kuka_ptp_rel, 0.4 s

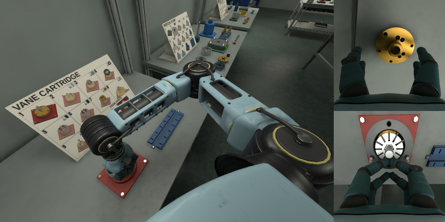R joints 83 23 -92 121 -98 89 -16, 318 -13 100, 0 0 -100, 41 -91 0, 0, tips 18 -7 131, 19 7 131, -19 6 130, -19 -5 130. L joints 89 108 -106 107 -95 73 -46, 305 535 47, 0 0 -100, 70 -72 0, 112, tips 18 66 131, 19 -66 132, -19 -66 132, -19 66 131. Torso joints 676. Base. Camera 116 -43 572, 53 -38 -76, -58 -81 0

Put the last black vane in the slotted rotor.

R: PTP_REL {A1 -0.21, A2 -0.09, A3 -0.25, A4 -0.21, A5 -0.33, A6 -0.20, A7 -0.08}
R: SET_thumb({thumb_x 0.0, thumb_y -3.4, thumb_z 1.9})
R: SET_index({index_x 0.0, index_y 5.3, index_z 3.4})
R: SET_middle({middle_x 0.0, middle_y 5.7, middle_z 3.2})
R: SET_ring({ring_x 0.0, ring_y -5.8, ring_z 3.2})
